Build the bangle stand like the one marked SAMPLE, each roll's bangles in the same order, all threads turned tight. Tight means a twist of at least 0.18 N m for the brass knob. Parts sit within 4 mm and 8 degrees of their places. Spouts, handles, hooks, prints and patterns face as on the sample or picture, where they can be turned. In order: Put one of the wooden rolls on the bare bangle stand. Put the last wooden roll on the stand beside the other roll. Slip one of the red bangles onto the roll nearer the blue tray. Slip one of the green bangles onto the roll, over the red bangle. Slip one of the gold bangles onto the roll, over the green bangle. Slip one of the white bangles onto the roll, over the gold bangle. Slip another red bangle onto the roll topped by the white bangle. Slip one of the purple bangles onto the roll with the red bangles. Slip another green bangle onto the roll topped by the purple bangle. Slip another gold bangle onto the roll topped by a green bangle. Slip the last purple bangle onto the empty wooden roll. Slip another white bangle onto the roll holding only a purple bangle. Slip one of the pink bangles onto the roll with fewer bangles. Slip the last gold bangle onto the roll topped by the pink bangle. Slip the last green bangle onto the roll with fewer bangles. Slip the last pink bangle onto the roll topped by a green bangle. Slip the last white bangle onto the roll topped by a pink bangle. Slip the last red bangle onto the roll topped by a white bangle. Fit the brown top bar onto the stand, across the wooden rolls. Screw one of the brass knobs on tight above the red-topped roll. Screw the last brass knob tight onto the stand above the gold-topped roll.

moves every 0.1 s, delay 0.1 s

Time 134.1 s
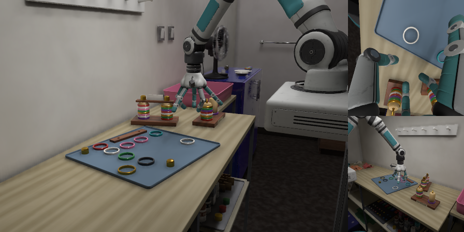C515 R517578562501600500452500588062t500461641i612463629m523532641r477532641l387463629e565442510

R488532466
R491537474
R495533485500499501500
R498526493
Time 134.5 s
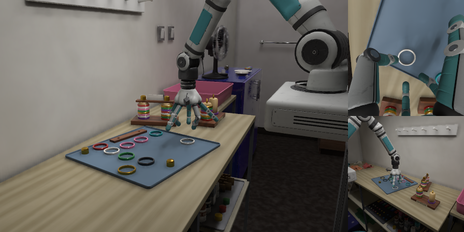C515 R512592549501600499450501587062t500461641i612463629m523532641r477532641l387463629e557446509

R501517497
R501511499
hold
hold
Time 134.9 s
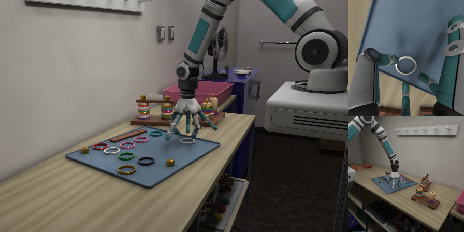C515 R512599548501600499449501586062t500461641i612463629m523532641r477532641l387463629e552451512

hold
R501499500
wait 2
R501500501
hold
R502500501
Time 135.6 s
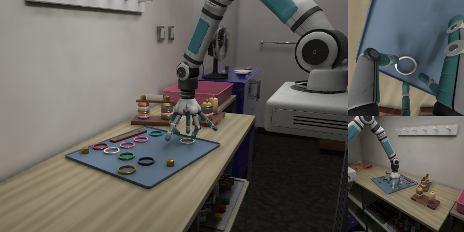C515 R512600548501600499449501586062t500461641i612463629m523532641r477532641l387463629e552451512

hold
R501499500
hold
R501502500
R502508500
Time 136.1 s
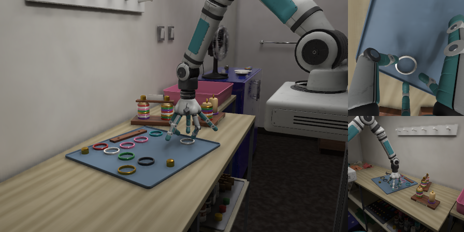C515 R512600548501600499449501586062t500461641i612463629m523532641r477532641l387463629e552451512

R502512500
R501512500
R501510500
R501509500
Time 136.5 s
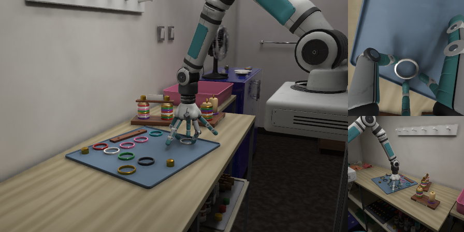C515 R512605548501600499449501586062t500461641i612463629m523532641r477532641l387463629e550454514

R501507500
hold
hold
R501504499t500504496m497497496r503498496
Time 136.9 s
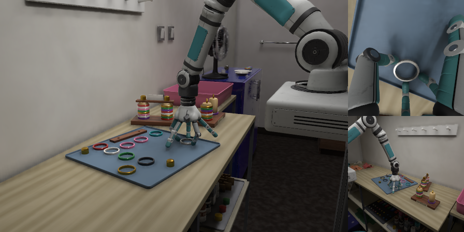C515 R512606548500600500449501586062t500461641i612463629m523531640r477531640l387463629e549455515

R501506499t500507492m495495492r505495492
R501507500t500511493m494492493r507492493
R501505501t500507498m501500500r500500501
Rt500502503i498501502m500499501r500500501l501500501
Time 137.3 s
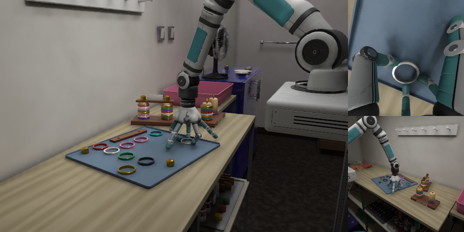C515 R512608548501600499449502586053t500464635i612463629m520528635r480527635l387463629e549456515

R500502501i497501503m499499501r500499501l504501503
R500499501i495502504l505502505
R500494501t500504500i495502505m498497498r502497498l505502505
R501484501t500505498i495502504l506502505
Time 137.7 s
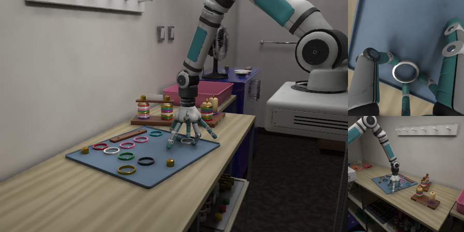C515 R512607548501600498449502586055t500463638i609465633m520528636r479528636l391465633e549456515

R502473501i494502505l503501502
R504460507
R507453515500501500500i496501503
R511453525500502500500
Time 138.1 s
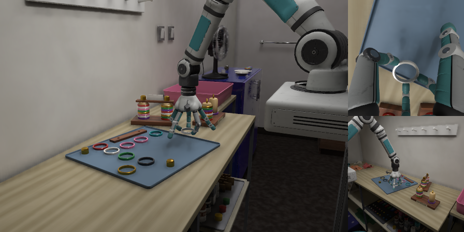C515 R513594550500600499449501586054t500464638i603467638m520528635r480528635l398467639e554449512

R514459533500503500500
R516466540500503500500
R518472544500503499500
R519478547500503499500
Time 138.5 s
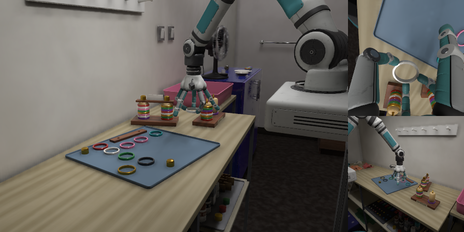C515 R519577565500600499453501588054t500464638i601467639m520528635r480528635l399467639e564442510

R520483548500503500500
R520486549500503500500
R520488550501503500500
R521491550501503500500
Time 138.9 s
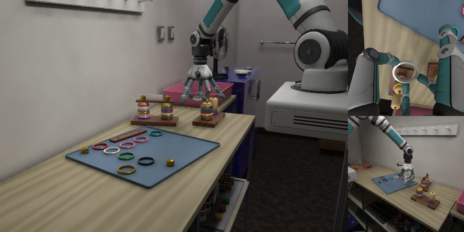C515 R527570587500600499457501590054t500464638i601467639m520528635r480528635l399467639e569445517

R521492550500503500500
R521494550500503500500
R521496550501503500500
R521497550501502500500
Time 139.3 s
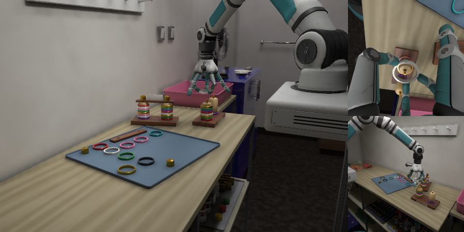C515 R536567609500600498461502592054t500464638i601467639m520528635r480528635l399467639e572452528

R520497550501502500500
R520499550501503500500
R520502548
R517508540501501500500
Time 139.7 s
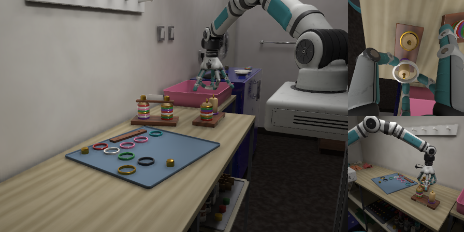C515 R545567631500600499464501593054t500464638i601467639m520528635r480528635l399467639e575465540

R512512529
R506513515
R503510505
R501505500
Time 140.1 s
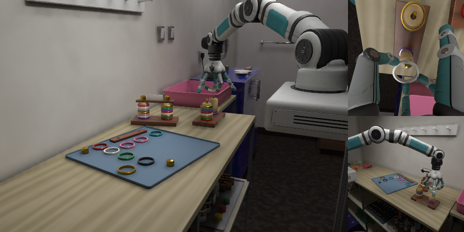C515 R550573642500600499465501594054t500464638i601467639m520528635r480528635l399467639e577479548

hold
R500499498
hold
hold
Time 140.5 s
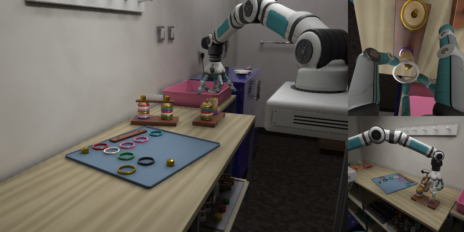C515 R550574642500600499465501594054t500464638i601467639m520528635r480528635l399467639e577480549

hold
R500499499
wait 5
R500498497
hold
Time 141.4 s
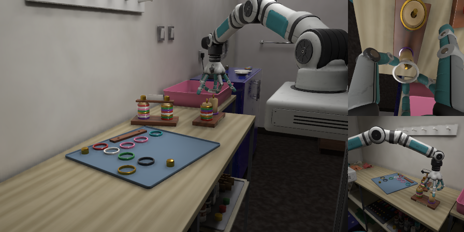C515 R550574642500600499465501594054t500464638i601467639m520528635r480528635l399467639e577480549

hold
hold
R500507499
R500517499
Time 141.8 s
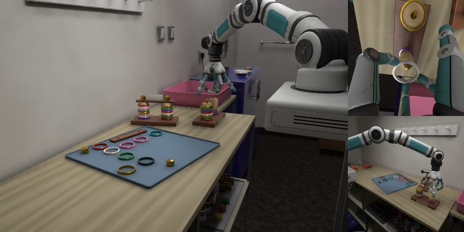C515 R550574641500600499465501594054t500464638i601467639m520528635r480528635l399467639e577480548

R500525499
R500528499
R501530499
R501529499
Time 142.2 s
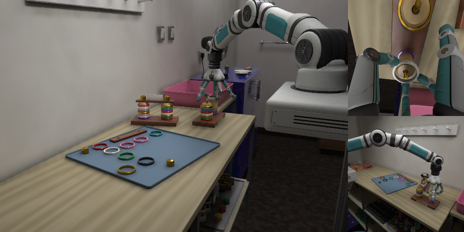C515 R549584642500600499465501594054t500464638i601467639m520528635r480528635l399467639e576485550

R501527499
R500524498
R500518498
R500511499
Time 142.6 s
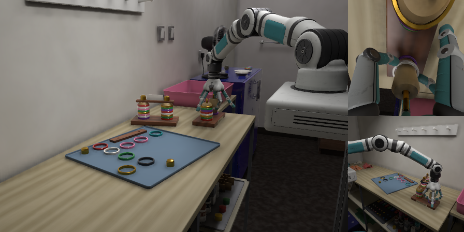C515 R550596642500600499465501594054t500464638i601467639m520528635r480528635l399467639e576492552

R501504499
hold
hold
hold
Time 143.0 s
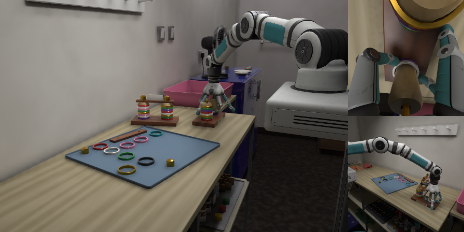C515 R550599642500600499465501594054t500464638i601467639m520528635r480528635l399467639e576494553

R500500499m499499499r501499499l497499497
Rt500501500m500499500r500499500l499500499
R500501498t500499500m500500501r500500501l499500500
R500500498t500499501m500500501r500500501
R500490499m500501502r500501502
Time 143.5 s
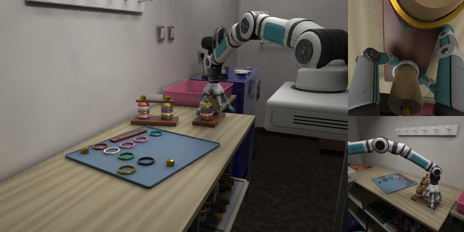C515 R550600642500600499465501594056t500463638i601467639m521528636r479528636l401468641e576495553

R500476499t500500501m501501502r499501502
R501460499t500497503m502502503r498502503
R499451496t500498503i504499497m502502503r498502503l496498497
R492451489t500499501i508498494l493497494
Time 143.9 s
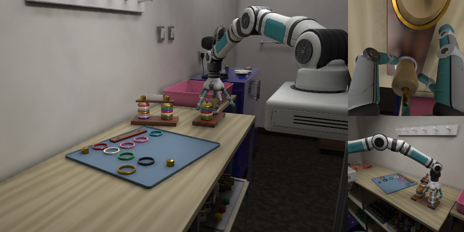C515 R549591642500600499465501594059t500461640i601467639m522530639r478530639l399467639e576489551

R482459478t500501500i509497493l492497493
R473471469499498499500i507497494l496499496
R467481463499497499500i504498496l493498494
R465489460500496500500i502499498
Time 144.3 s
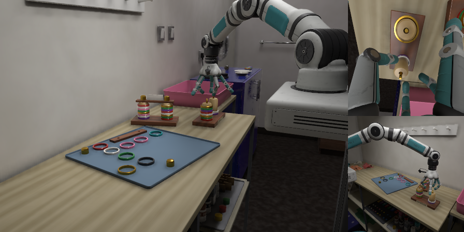C515 R542574634500600499464501593062t500461641i610464632m523532641r477532641l394466635e573473545

R465492459500495500500i503499497l493498494
R465494459500494500500l497499497
R465496460499494500500
R465498459499494500500
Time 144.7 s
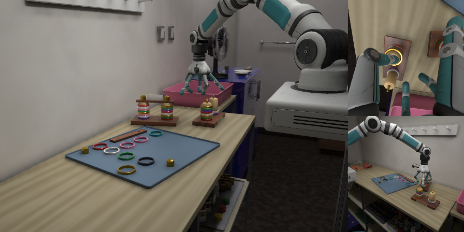C515 R527570617501600500457501590062t500461641i611464631m523532641r477532641l388464630e567463535

R464499459500494501500l498499498
R464500459500495501500
R465500460500495500500
R465501460499494500500l499500499
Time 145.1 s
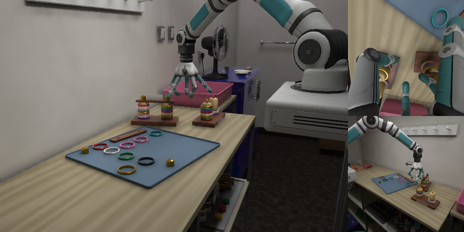C515 R511570600501600500450500586062t500461641i611464631m523532641r477531641l388464630e561457527

R464500460499494501500
R465502460500494500500
R465503460500495500500
R465504459500495500500
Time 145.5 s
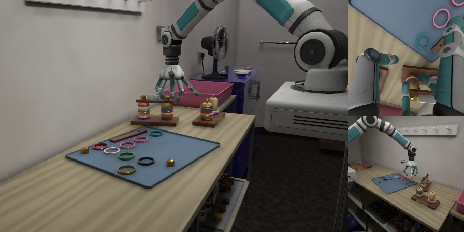C515 R495571583501600500442501582062t500461641i611464631m523532641r477531641l388464630e554455519

R465505460499494501500l498499498
R465507461499494501500
R465509461500494500500
R466511461500494500500
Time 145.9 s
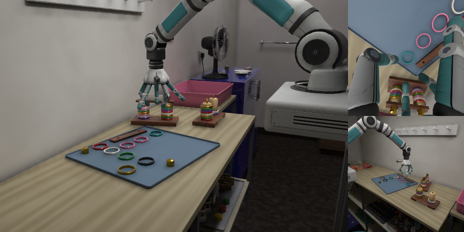C515 R479574566501600499436501577062t500461641i611464631m523532641r477531641l388463630e546457512

R467513462500495501500
R468517463500495501500
R469522465500495501500
R473529470499496500500
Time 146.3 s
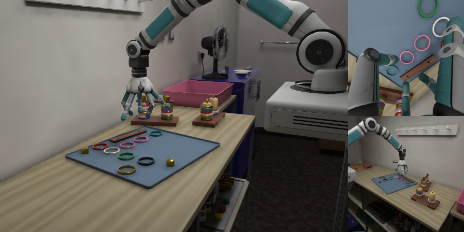C515 R464580549501600500430501571062t500461641i611464631m523532641r477531641l387463629e537462506

R479533475
R487532484500499501500
R494526493
R499517498
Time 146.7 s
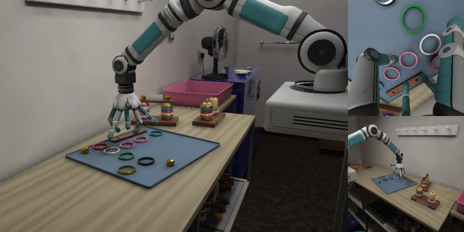C515 R453594538502600500427501568062t500461641i611464631m523532641r477531641l387463629e528472503

R501510500
R502504501
R502501501
hold
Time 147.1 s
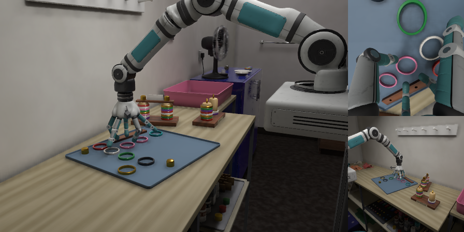C515 R453599538501600500427501568062t500461641i611464631m523532641r477531641l387463629e527475503

hold
hold
hold
R502499502
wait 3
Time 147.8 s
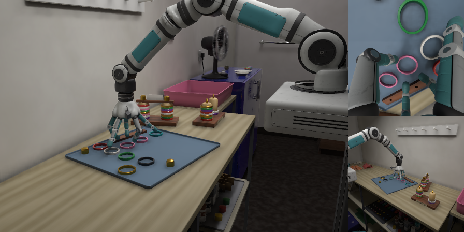C515 R453600538501600500427501568062t500461641i611464631m523532641r477531641l387463629e527475504

R501505501
R500510501
R500512501
R501511500
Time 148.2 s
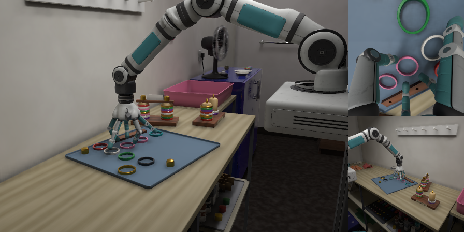C515 R453602538501600500427501568062t500461641i611464631m523532641r477531641l387463629e526477504

R502510500
R501508500
hold
R502503500
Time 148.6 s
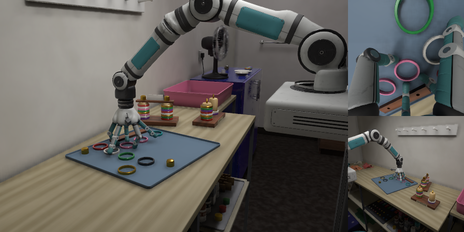C515 R453606538501600500427501568062t500461641i611464631m523531640r477531641l387463629e525480505

hold
hold
R502504500t500504496m498497496r503497496
R502506500t500508492m496494492r505494492
R501506500t500511493m496495494r504495494
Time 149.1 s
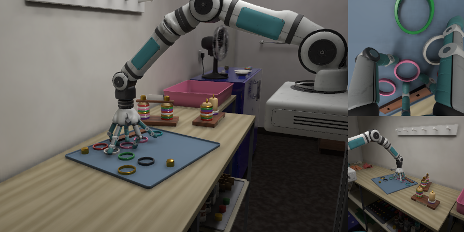C515 R453607538501600499427501568059t500461639i611464631m522530638r478530638l387463629e525480505

R500504501t500508497m500500501r503496496
R500503501t500502503i501500499m499498501r500500501l501500501
Ri498501502m498497500r501499501l504501503
R500499502i497501503l505502505
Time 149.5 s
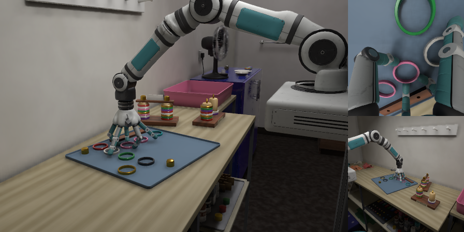C515 R453607538501600499427502568055t500463637i611464631m521529636r480528635l387463629e525481505

R500494502t500504499i497501503m498496497r502498498l505502504
R501485501t500505498i497501503l506502505
R503473501
R507461506r501498499l505502504
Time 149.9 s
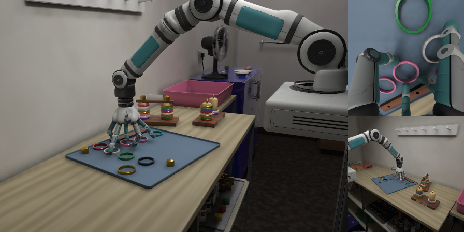C515 R453603539501600499427501568054t500463638i607465635m520528635r481527635l394466635e525479505

R513454512500501500500
R519455520500503500500t500504498i499500501
R524460526500504500500
R529467531499504500500
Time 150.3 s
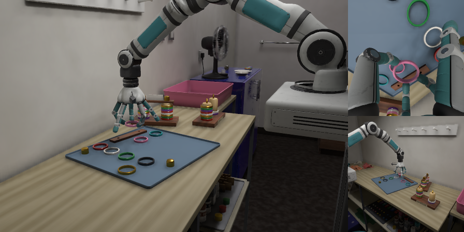C515 R459585545500600500429500570054t500463638i606465635m520528635r480527634l398467638e532467505

R532472534499505500500
R534477536500505499500
R535480537500505499500
R536484537500506500500
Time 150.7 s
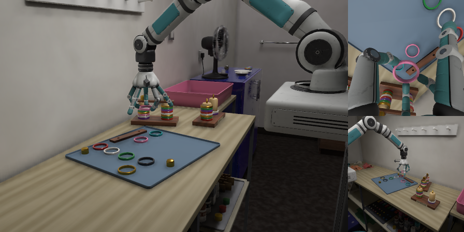C515 R473574559500600499434501575054t500463638i605466636m520528635r480527634l398467638e542458509

R536486538500506500500
R536488538500505499500
R536489539501505499500
R536491539501506500500
